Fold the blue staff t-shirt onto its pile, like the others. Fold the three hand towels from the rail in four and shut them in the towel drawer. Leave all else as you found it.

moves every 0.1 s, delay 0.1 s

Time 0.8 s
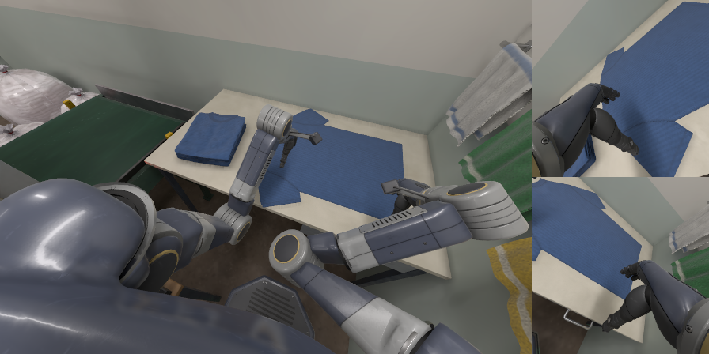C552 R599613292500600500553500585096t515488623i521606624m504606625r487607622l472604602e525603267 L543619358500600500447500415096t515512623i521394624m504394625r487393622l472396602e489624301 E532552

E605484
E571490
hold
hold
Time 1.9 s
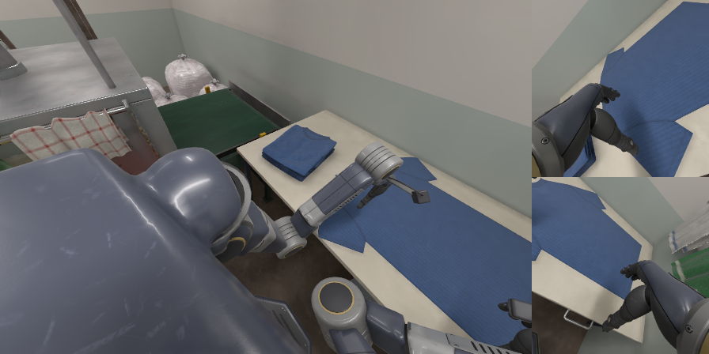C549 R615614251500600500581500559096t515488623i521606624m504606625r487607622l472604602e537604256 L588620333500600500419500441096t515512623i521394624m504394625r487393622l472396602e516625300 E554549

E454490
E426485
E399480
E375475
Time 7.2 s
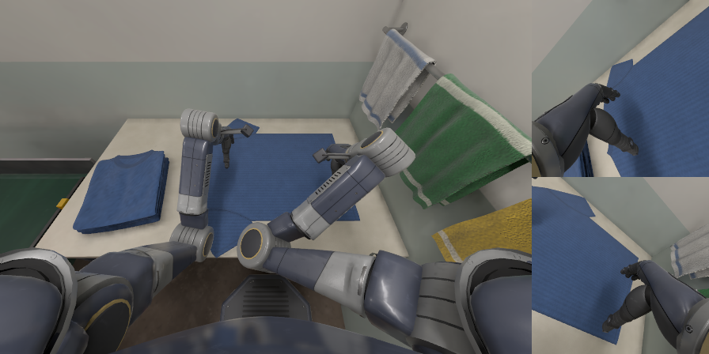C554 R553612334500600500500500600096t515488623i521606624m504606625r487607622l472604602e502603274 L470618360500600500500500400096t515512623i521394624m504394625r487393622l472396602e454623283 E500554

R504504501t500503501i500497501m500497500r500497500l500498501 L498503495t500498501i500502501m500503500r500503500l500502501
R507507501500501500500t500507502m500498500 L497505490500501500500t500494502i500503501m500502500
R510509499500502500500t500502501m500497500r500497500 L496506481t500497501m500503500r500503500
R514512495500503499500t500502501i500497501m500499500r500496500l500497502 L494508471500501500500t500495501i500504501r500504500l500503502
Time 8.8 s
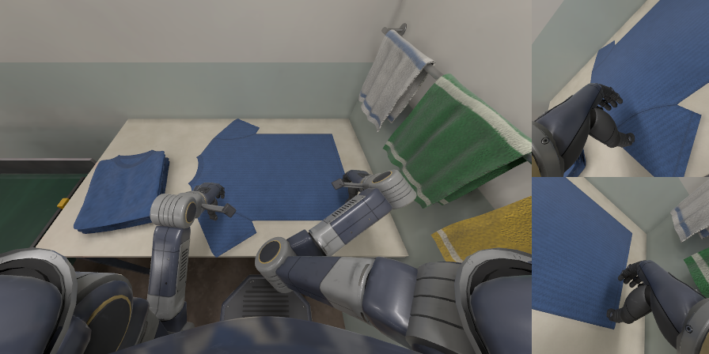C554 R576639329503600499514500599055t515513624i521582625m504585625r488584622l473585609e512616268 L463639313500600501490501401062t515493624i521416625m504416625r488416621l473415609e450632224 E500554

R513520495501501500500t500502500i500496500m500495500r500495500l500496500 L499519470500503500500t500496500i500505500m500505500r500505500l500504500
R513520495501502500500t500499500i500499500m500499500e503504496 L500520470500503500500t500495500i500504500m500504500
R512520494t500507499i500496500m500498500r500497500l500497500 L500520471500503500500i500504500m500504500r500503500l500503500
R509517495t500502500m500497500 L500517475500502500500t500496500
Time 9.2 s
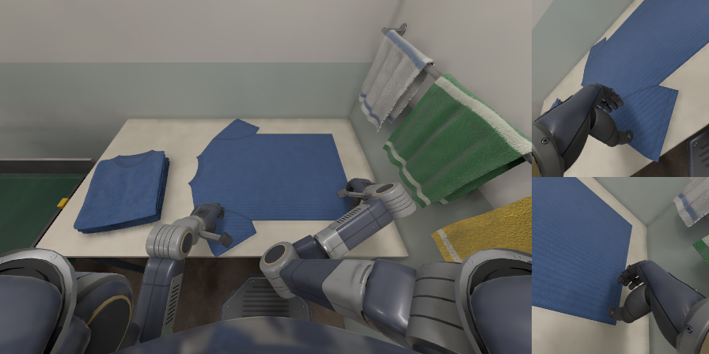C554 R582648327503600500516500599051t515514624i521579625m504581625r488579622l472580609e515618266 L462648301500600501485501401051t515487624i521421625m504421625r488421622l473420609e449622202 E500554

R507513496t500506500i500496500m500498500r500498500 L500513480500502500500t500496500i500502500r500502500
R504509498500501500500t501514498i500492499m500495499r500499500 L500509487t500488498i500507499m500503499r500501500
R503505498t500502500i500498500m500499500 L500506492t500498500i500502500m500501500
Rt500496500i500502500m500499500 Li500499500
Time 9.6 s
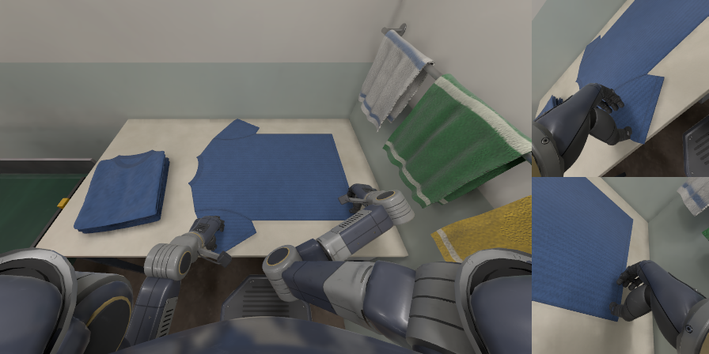C554 R584653326503600500517500599035t516525623i521572625m504577625r488578622l472580609e516619265 L462653294500600501483501401039t515479624i521427625m504424625r488422622l473420609e448615193 E500554

Rt499492501m500500501
Li500498500m500499500
Ri500501500
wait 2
L500500498
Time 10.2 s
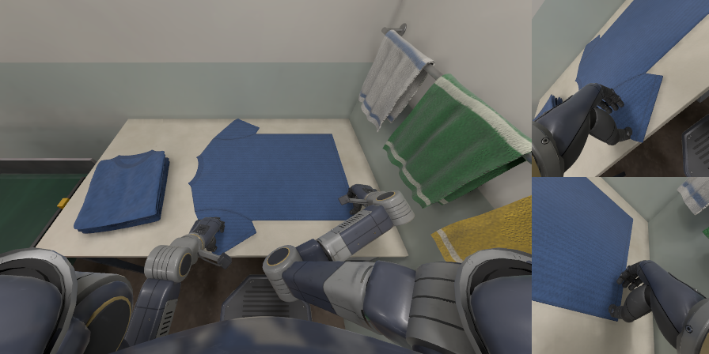C554 R584653326503600500517500599045t515517624i521576625m504577626r488578622l472580609e516619265 L462653294500600501483500401045t515483624i521423625m504423625r488422622l473420609e448614193 E500554

R500499498
L500499498
hold
hold
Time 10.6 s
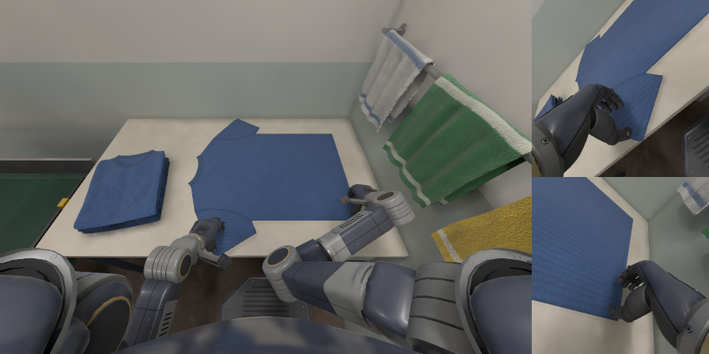C554 R584653326503600500517500599045t515517624i521577625m504577626r488578622l472580609e516619265 L462653294500600501483501401045t515483624i521423625m504423625r488422622l473420609e448614192 E500554

hold
R501502498 L500502499m500501500
R502505497500499500500t500501500r500499500l500499500 L500505498t500499500m499500500r500501500l500501500
R503509496500498501500i500499500m500499500 L500508497i500501500m500501500
R503511496500498502500i500501500r500498500l500498500 L500511497499501500500i500500501m500500501r500502500l500502500
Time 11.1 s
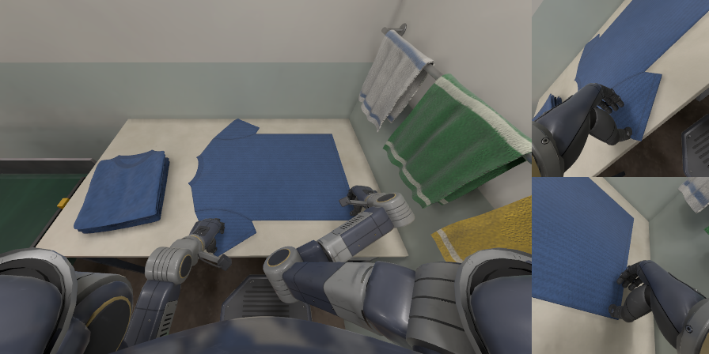C554 R585655325503600500516500599044t515517624i521576625m504577625r488577622l472579609e517620264 L462655293500600500483500401044t515482624i521423625m504423625r488423622l472421609e448613191 E500554

R503511496500498502500t500505499i500498500m500498499 L501511498t500495500i500502500m500501500
R503509497t500501500m500499500 L501509499t499500500i500501500
R501507498500499501500t500504500m500499500 L500507499i500501500m500502500
R500506499t500499500 L500505499t500502500m500501500
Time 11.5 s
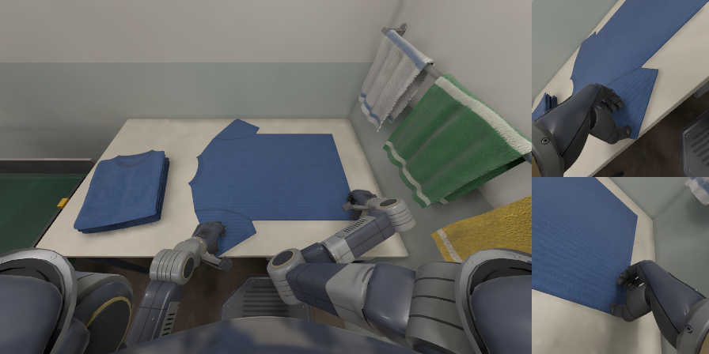C554 R585659324500600500513500599040t515520624i521575625m504575625r488576622l472577609e518621264 L462659293500600499483499402041t515481624i521425626m504424625r488424622l472423609e447613191 E500554

R500505499t500499500 L500505499
R500503499 L500504499
R500501499
L500501499
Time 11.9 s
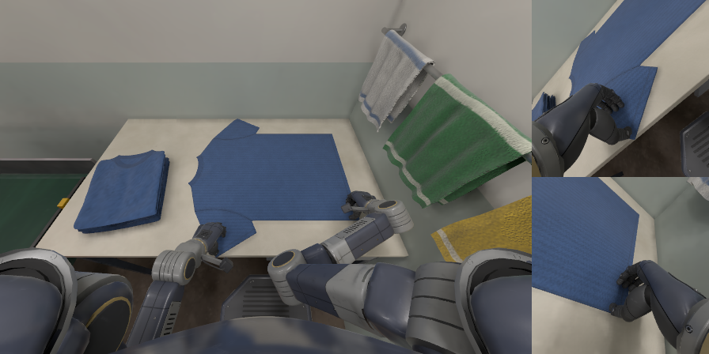C554 R585661324500600500513500599040t515519624i521575625m504575625r488576622l472577609e519622263 L462661293500600500483500402042t515481624i521425626m504425625r488424622l472423609e447613191 E500554

hold
Li500501499
R500501500
hold
R500500499i500501500
R500501499 L500501499
R500502499r500497500l500497500 L500502499t500498500i500502500m500502500r500502500l500502500
R500502500t501507499i500497500m500498500r500494500l500494500 L500502500t501491499i500503500r500505500l500505500
R500502501500500500500t501516497i500492499m500496499 Lt501482496i500507499m500504499r500505500l500505500
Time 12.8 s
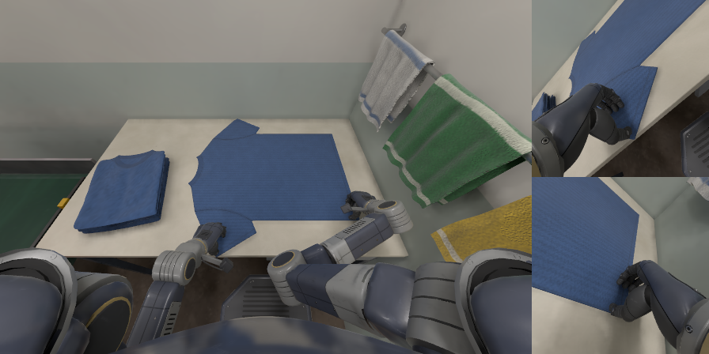C554 R585661325500600500513500599039t515520624i521574625m504574625r488572622l472574609e518622264 L462661294500600500483500402038t515479624i521427625m504427625r488427622l472425609e447613191 E500554

Rt502525494i500487498m500493499 L500502501t502473492i500513497m500507498r500505500l500504500
R501501501t502525492i500486497m500492498r500497500l500497500 Lt502476492i500514497m500508498r500504500l500504500
R501501501i500488497m500492499r500496500l500496500 L500501501i500511498m500507499r500504500l500504500
Rt500507498m500494499r500494500l500494500 L501500501t500494499i500507499m500506500r500505500l500505500
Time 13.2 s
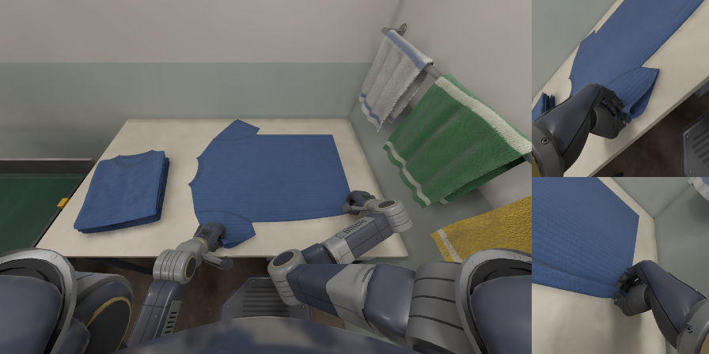C554 R586662325500600500513500599002t517546618i521561623m504565623r488567622l472569609e519622264 L462662294500600500482500402002t517453617i521439623m504435623r488433622l472430609e447614192 E500554

R500500501t500501501i500495499m500497500r500495500l500495500 L501500501t500498500i500505499r500505500l500505500
Rm500498501r500496500l500495500 Lt500499501i499505500r500505500l500505500
R501500501t500500501i500496500r500497500 L500500501t500501502i499504500m500502501r500504500l500504500
R501500501t500503499i499494499m500497500r500497500l500497500 L500500501t500499500i500504499m500502500r500503500l500503500
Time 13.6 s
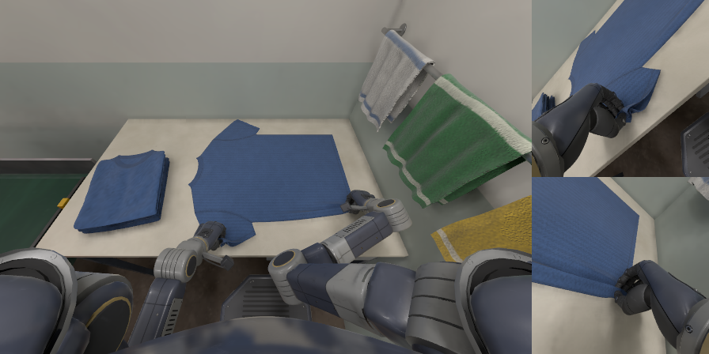C554 R586661326500600500513500599002t517544619i521560623m504562624r488562622l472564609e519622264 L463661295500600500483500402000t517455619i521440624m504439623r488438622l472436609e448614193 E500554

R500501501t500504499r500497500l501497500 L500501501t500498500i500504499m500503500r500503500l500503500
R500501501t500507498i500493498m500497499r500497500 L501501501t500496499i500505499r500503500l501503500
R501500502t501510496i500491497m500496499 L501500501t501493498i500507499m500503500
Rt501513495i500490497m500496499l500499500 L501501501t501489495i500509497m500504499l500502500
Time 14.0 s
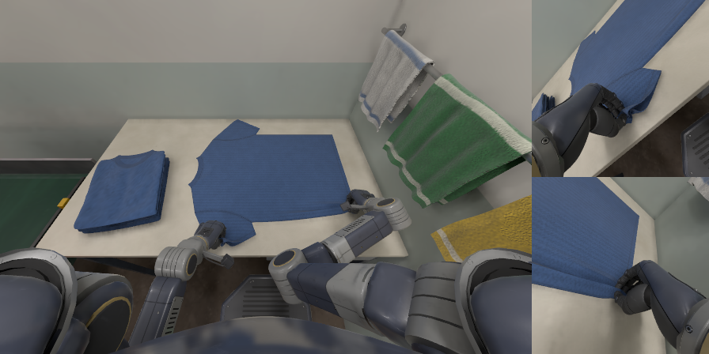C554 R586661327500600500513500599000t517544620i521559624m504559623r488558622l473560609e520622264 L463661295500600500482500402000t516456620i521442624m504442624r488442622l473440609e448615194 E500554

R501501501t501515494i499488496m500495499r500499500l500499500 L501501502t501485493i499511496m500505498r500502500l500502500
R500501501t501516493i499487496r500498500l500498500 Lt501484493i499511496m500504499
R500501501i499486495m500495498l500498500 L500501501i499512495
R501501502t502517492i499485495m500494498r500498500l500498500 L500501502t502483492i500513495m501503499r500501500l500501500
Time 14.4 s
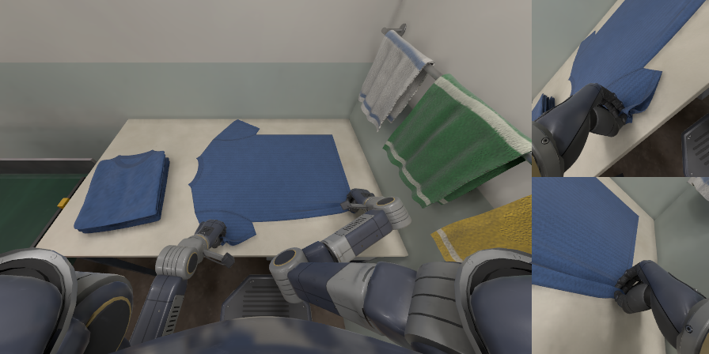C554 R586661327500600500513500599000t517545621i521559625m504557624r488556622l473558609e520622265 L463661296500600500482500402000t516455620i521441624m504445623r488444622l473442609e448616194 E500554

Rr500498500l500498500 Lt502483492i499514495m501504499r500502500l500502500
R501501501 L501501502i499514495
Rt502519491i500485494m501495498r500498500
Rl500499500 L500501500t502482491i499515494m500504498
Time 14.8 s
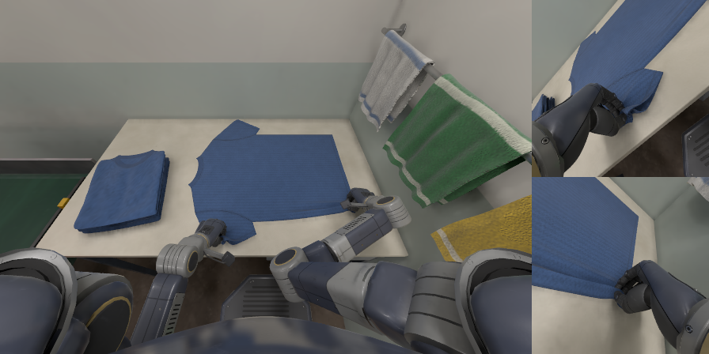C554 R586661328500600500513500599000t517545621i521559625m504556624r488554622l473556609e520622265 L463661297500600500482500402000t517454621i521441625m505445624r488446622l472444609e448616195 E500554

R500502500
Ri499484494m500494498l500499500
Li500515495
hold
Rl500499500 Lr500501500
Rt501520491r500499500 Li499515494m500504498l500501500
Lt502481491
R500501500i498483494m501495498 L500499500
R500500500t501520490m501494498 L500496501i500516494
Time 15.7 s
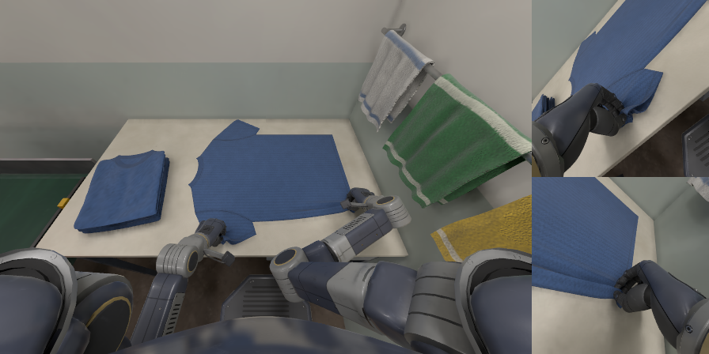C554 R586661328500600500513500599000t517545622i521559625m504555624r488552622l472554609e520622265 L463661297500600500482500402000t516454621i520441625m504445623r488447622l472445609e448616195 E500554

R500498501l500499500 L500490504m500505498
R500495502i500482493r500499500 L500484507
R500492503t502521489m500494497 L500479510r500501500
R500491503 L500476513l500501500
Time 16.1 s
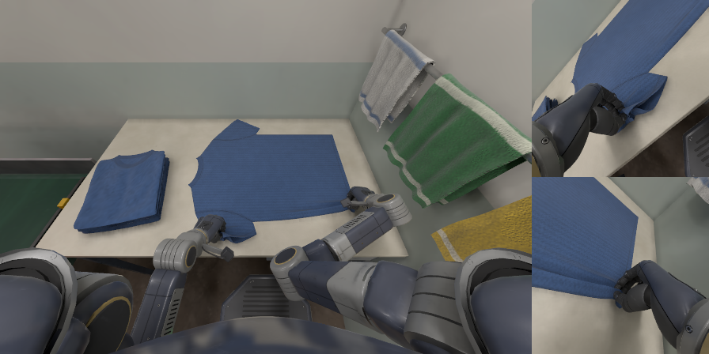C554 R586659329500600500513500599000t518545622i522559626m504555624r488552622l472554609e520622266 L463655300500600500483500402000t516454621i521441625m504446624r488447622l472445609e448620200 E500554

R501491504 L500476514
R501491505 L500477514
R500491505499500500500e500496509 L500478514
R500492504e500496509 L500479515499499500500
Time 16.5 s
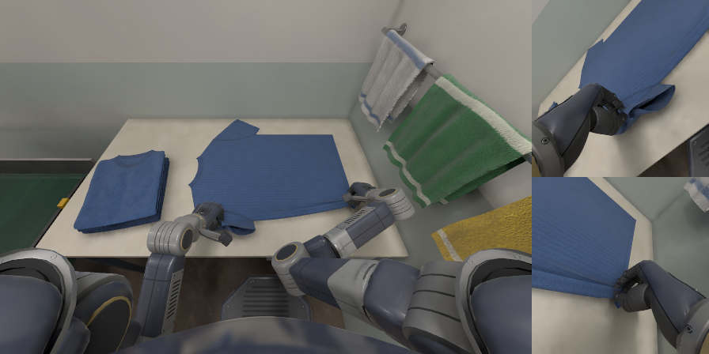C554 R586655331500600499513501599000t518545622i523559626m504554624r488551622l472553609e521621269 L463645306500600500483500402000t516454621i521441625m504446624r488448622l472446609e449628213 E500554

R500493504e501497508 L500480515
R500493504499500500500 L501481515499500500500
R500492505 L501482515
R500493505 L500483515
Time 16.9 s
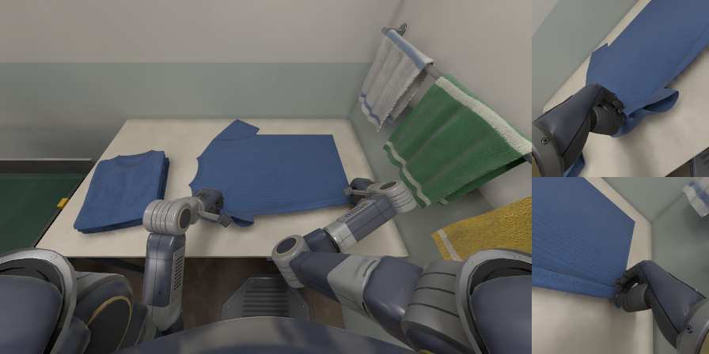C554 R586652333500600498513502599000t518545622i523559626m504554624r488551622l472553609e521620272 L463636313500600498483498401000t516454621i521441625m504446624r488448622l472446609e450633230 E500554

R500494505499500500500 L500483515499500500500
R499493505 L500482516499499500500
R499493505499499501500 L500482517499499500500
R500494505 L500483517
